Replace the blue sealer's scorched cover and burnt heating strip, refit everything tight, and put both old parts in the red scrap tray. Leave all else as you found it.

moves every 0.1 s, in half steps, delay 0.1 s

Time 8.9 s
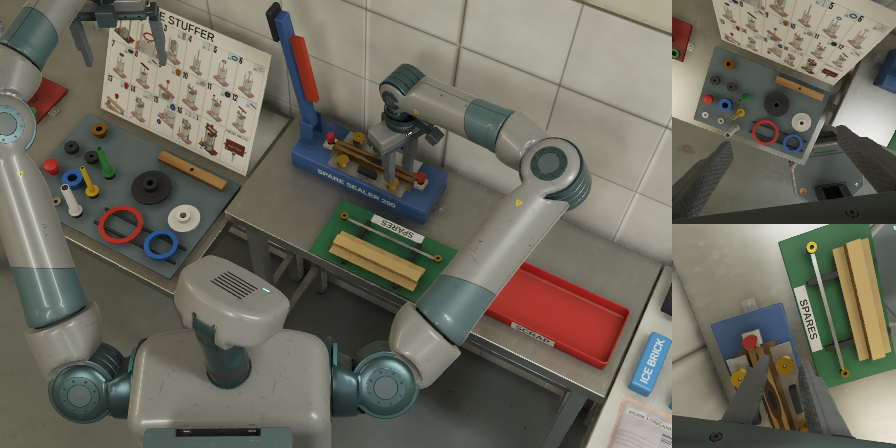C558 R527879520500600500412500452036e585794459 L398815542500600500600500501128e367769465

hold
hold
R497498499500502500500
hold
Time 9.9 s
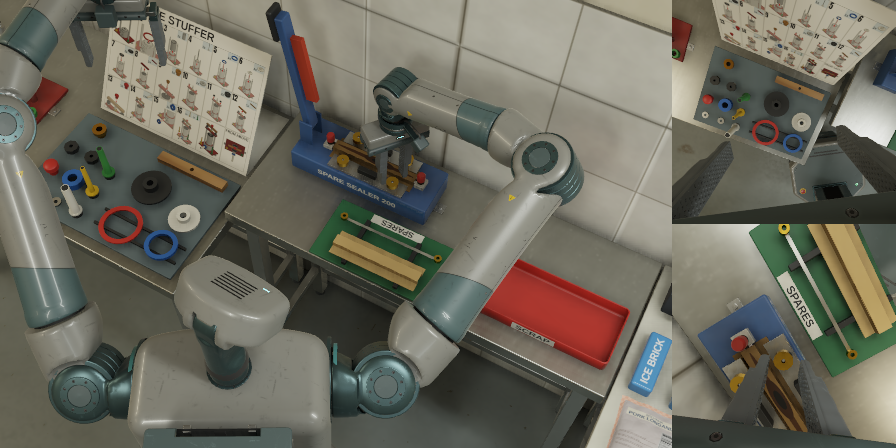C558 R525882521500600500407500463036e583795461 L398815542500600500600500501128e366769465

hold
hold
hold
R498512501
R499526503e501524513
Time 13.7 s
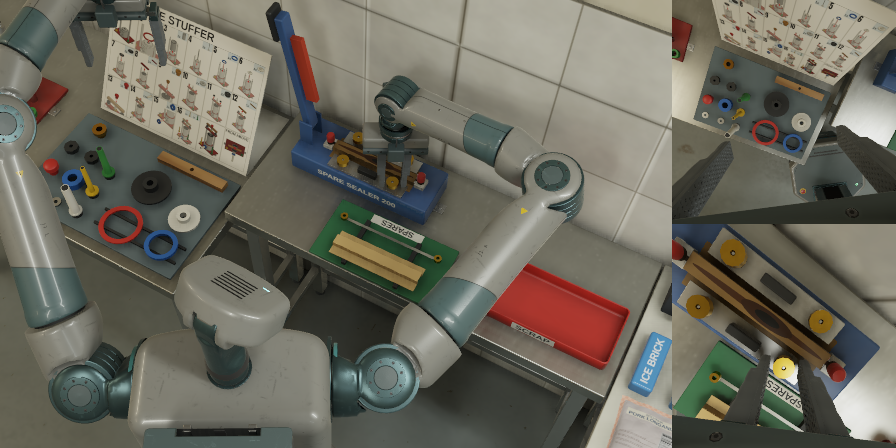C558 R526887521500600500598500478034e589811464 L398815542500600500600500501128e366769465

R497496499500650500500
R497498499500650500500
R499498498500650500500e488480503
R499498498500650500500
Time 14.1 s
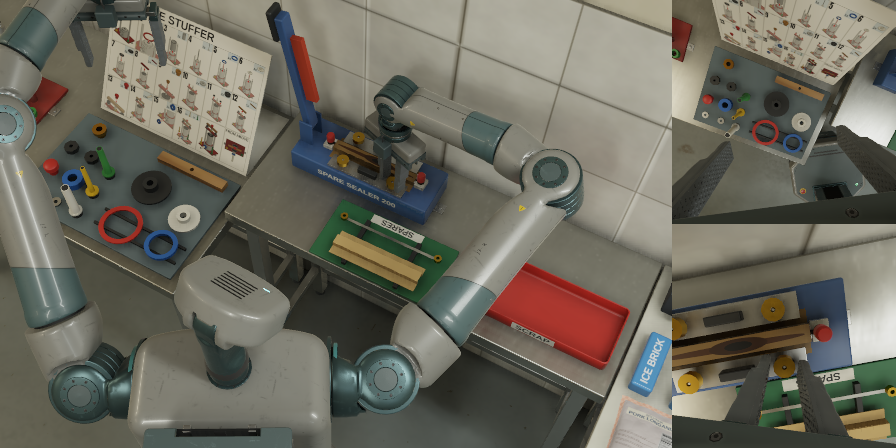C558 R525887521500600500549500413033e588809464 L398815542500600500600500501128e366769465

R499498498500650500500
R499496498500650500500e489478500
R499498498500648500500
R499498498500648500500
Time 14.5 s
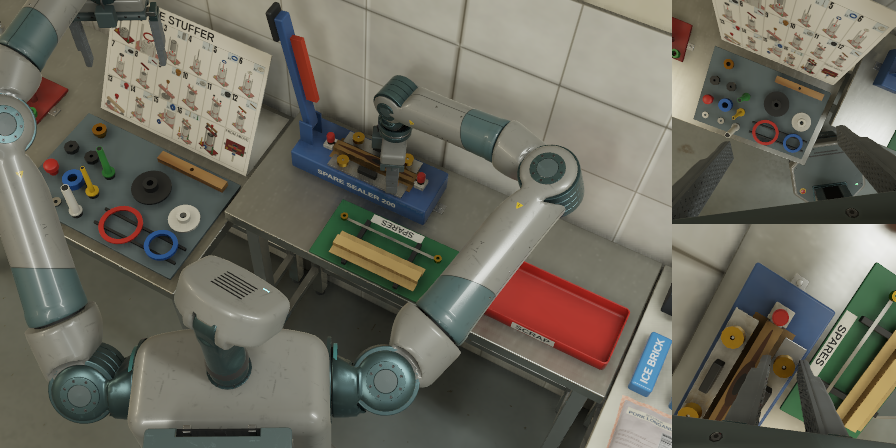C558 R525887521500600500468500405033e587805463 L398815542500600500600500501128e366769465

R499498498500650500500e489478500
R499498498502650499500
R499496498502650499500e485472500
R498498496500650500500
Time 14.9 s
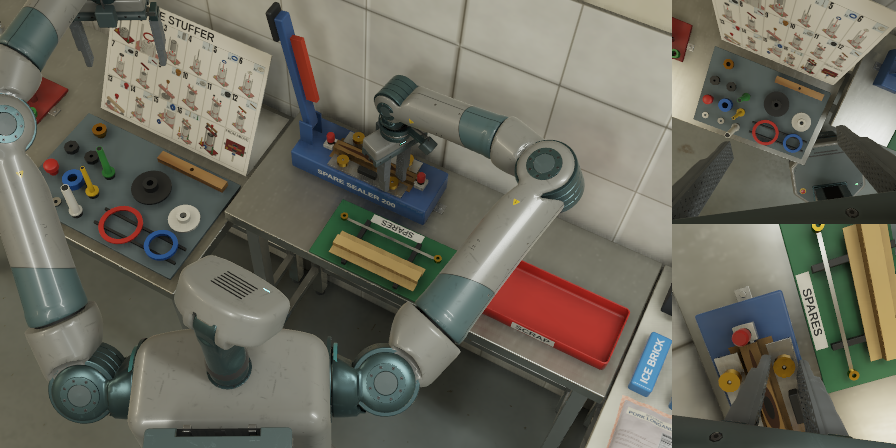C558 R526887521500600500408500460033e585801463 L398815542500600500600500501128e366769465

R499496498500650500500e483472501
R499498498500650500500
R499498498500648500500
R499498498500648500500e478468500
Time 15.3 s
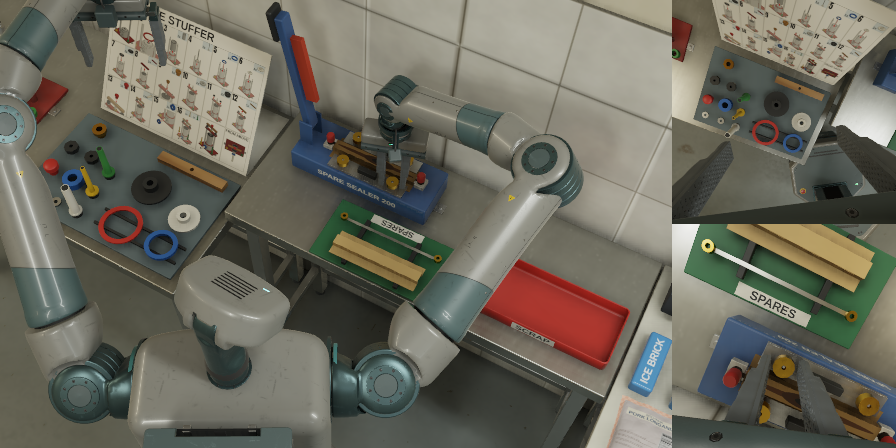C558 R525887521500600500409500541033e583796462 L398815542500600500600500501128e367769465

R499498498500648500500
R499496498500634500500
R498498496500558500500e508524508
R499498498500468500483e526556511
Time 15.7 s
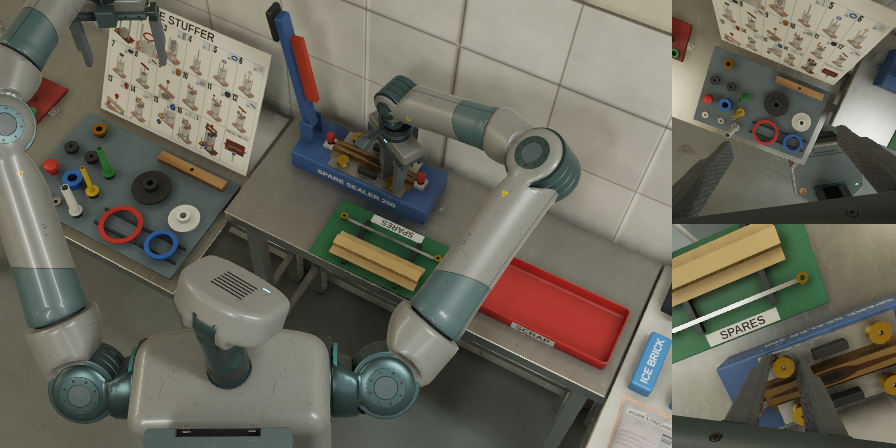C558 R525887521500600500458500591033e581792462 L398815541500600500600500501128e367769465

R501500497500396500500
R502498499502364499500
R500498500502354499500
R500498500502350499500
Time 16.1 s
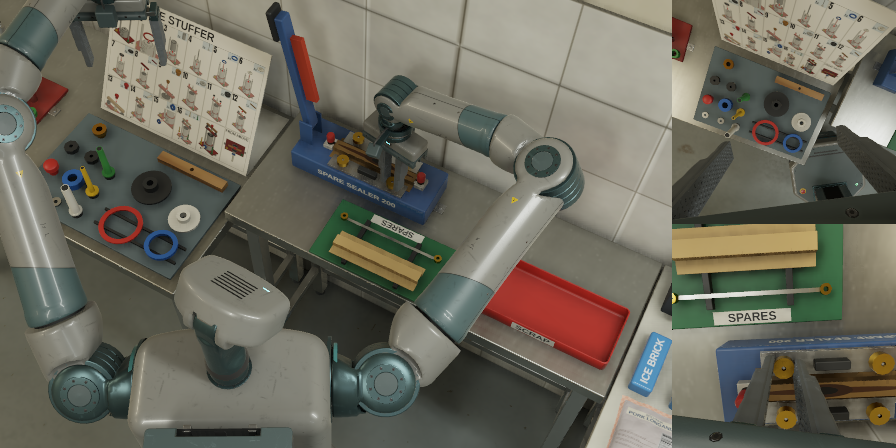C558 R525887521500600500412500548024e585801463 L398815542500600500600500501128e366769465

R500498500500350500492e505526507
R500498500500350500500
R498498501500350500500
R498498501500350500500e505524507
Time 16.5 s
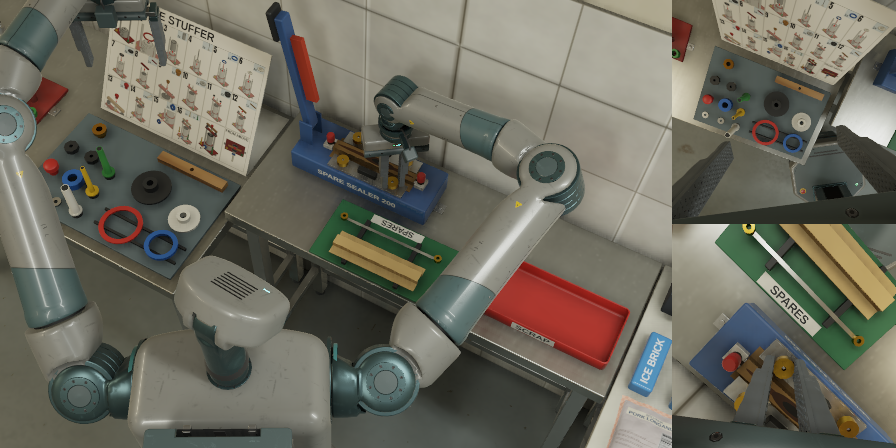C558 R526887521500600500405500468024e587805463 L398815541500600500600500501128e367769465

R498498501501350502500
R497498499501350502500e504520505
R497498499501350502500
R497498499501348502500
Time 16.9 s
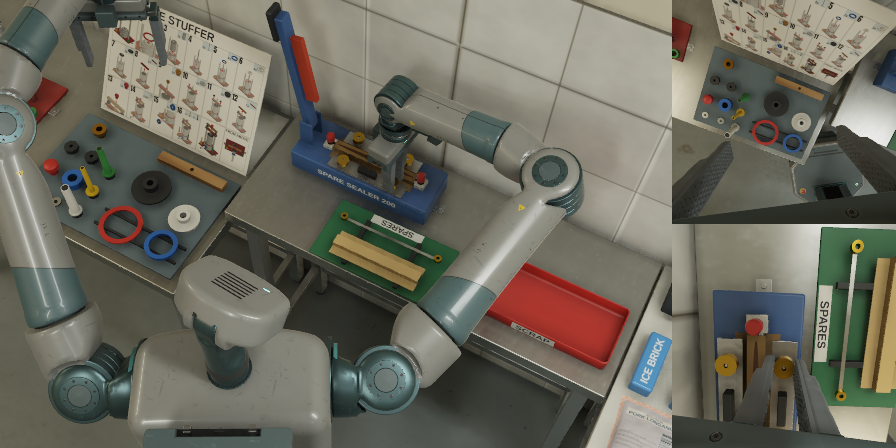C558 R526887521500600500460500408024e588809464 L398815542500600500600500501128e366769465

R497498499500350500500e502520506
R497498499500350500500
R497500497500350500500
R497500497500350500500e499518507
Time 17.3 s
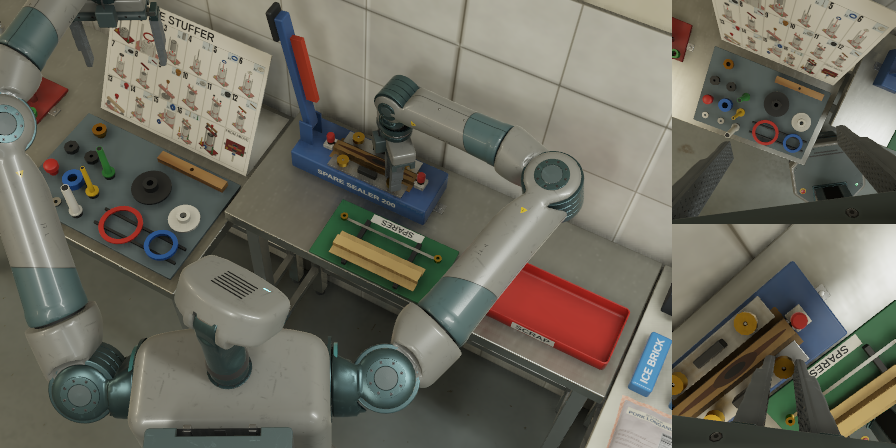C558 R526887521500600500542500409024e589812464 L398815542500600500600500501128e366769465

R497500497500350500500
R497500497500350500500
R497500497500350500500e502516504
R498500496500350500500
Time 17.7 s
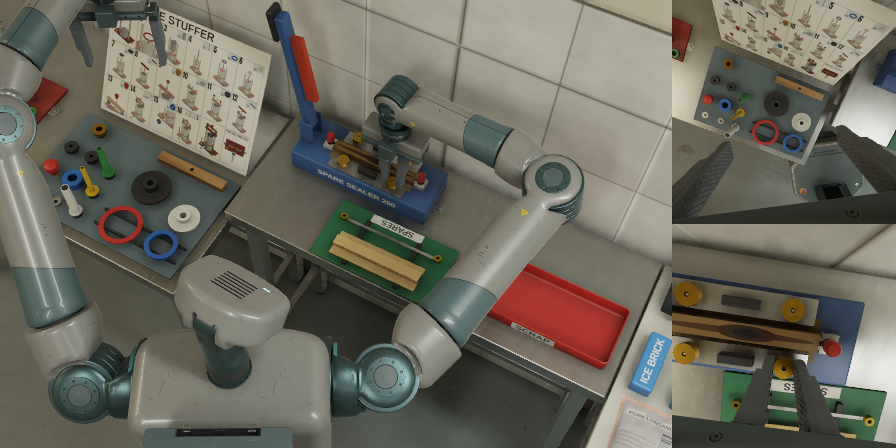C558 R526887521500600500595500470024e589815464 L398815542500600500600500501128e366769465

R498500496500350500500
R498500496500358500500e500516504
R498500496500396500500
hold
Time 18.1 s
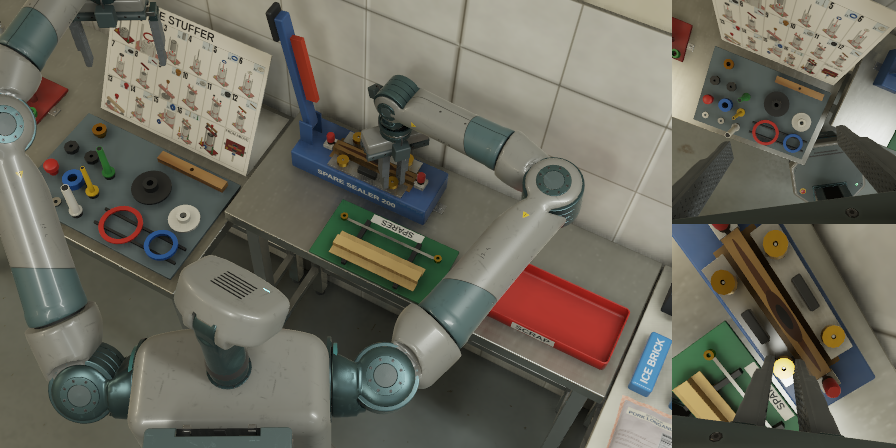C558 R525887521500600500589500545024e590817465 L398815542500600500600500501128e366769465

hold
hold
hold
hold
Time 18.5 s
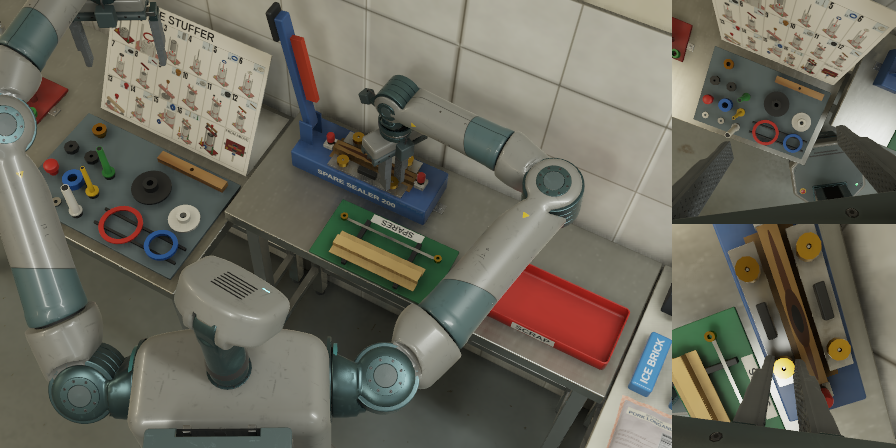C558 R525887521500600500584500554024e590817465 L398815542500600500600500501128e367769465

R500500496500546500510
R500500496500592500509
R499498498500632500500e494488502
R499496498500646500500
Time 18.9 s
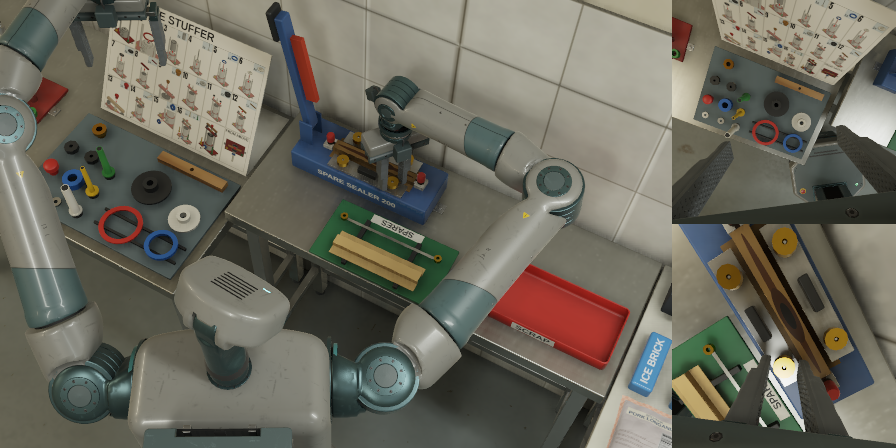C558 R526887521500600500598500519033e590816464 L398815542500600500600500501128e367769465

R497496499500648500500
R499498498500648500500e494482501
R499498498500650500500
R499498498500650500500
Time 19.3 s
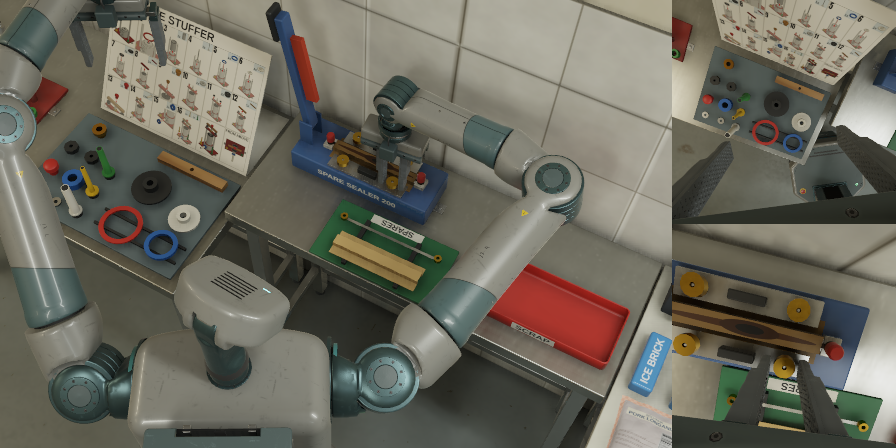C558 R526887521500600500580500440033e589813464 L398815542500600500600500501128e366769465

R498498496500650500500e494484501
R499498498500650500500
R499498498500650500500
R499498498501650502500e492482501
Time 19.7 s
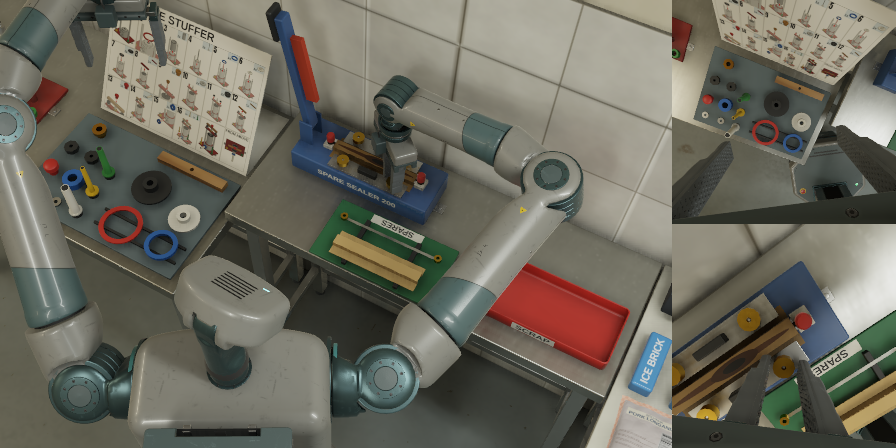C558 R526887521500600500509500400033e588811464 L398815542500600500600500501128e366769465

R499498498501648502500
R499496498500648500500
R498498496500648500500
R497496499500650500500e488480503
